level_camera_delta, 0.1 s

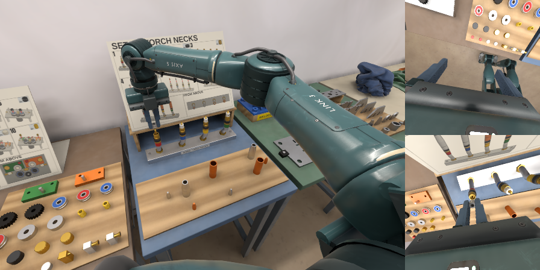R -154 344 452, 0 100 0, 92 0 38, 13. L -448 247 28, 0 100 0, 91 0 41, 110. Base. Head -24 41. Camera 1314, 0 65 76, 100 0 0

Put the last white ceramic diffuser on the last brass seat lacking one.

R499506500500500500494 L500500500 B500500500
